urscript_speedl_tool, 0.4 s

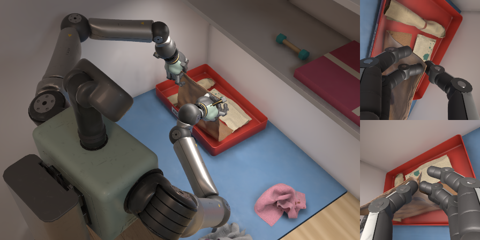R 152 1124 1150, 49 48 72, 47 55 -69, 0, tips 0 -12 146, 23 19 146, 0 6 145, -23 20 146. L 16 1117 1323, 28 87 40, 50 -49 71, 0, tips 0 13 146, 23 -21 147, 0 -2 139, -23 -32 147. Base. Camera 1349, 0 73 69, 100 -1 0

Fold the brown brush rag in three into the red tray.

speedl(in_tool([-0.040, 0.028, 0.007, -0.02, -0.03, 0.33]), a=5) # right
rq_move(255) # right
set_thumb([0.000, 0.000, 0.000]) # right
set_index([0.000, 0.000, 0.000]) # right
set_middle([0.000, 0.000, 0.000]) # right
set_ring([0.000, 0.000, 0.000]) # right
speedl(in_tool([0.006, -0.037, 0.032, 0.15, -0.01, 0.00]), a=5) # left
rq_move(255) # left
set_thumb([0.000, 0.000, 0.000]) # left
set_index([0.000, 0.000, 0.000]) # left
set_middle([0.000, 0.000, 0.000]) # left
set_ring([0.000, 0.000, 0.000]) # left
set_base([0.000, 0.000, 0.000])
